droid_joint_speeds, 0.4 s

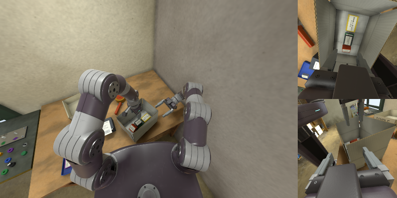R joints 20 67 22 63 -136 -94 22, 408 -154 167, -39 88 -28, 92 40 -4, 94. L joints -25 21 27 104 0 28 -27, 385 36 204, 0 0 -100, -79 -61 0, 61. Torso joints 791. Base. Camera 16 -12 868, 59 -8 -80, -13 -99 0

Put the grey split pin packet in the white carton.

[0.00, 0.00, 0.00, 0.00, 0.00, 0.00, 0.00, 0.00, 0.63, -0.43, 0.10, 0.47, 0.03, -0.14, 0.49, 0.22, 0.000, 0.000, 0.000, 0.000]
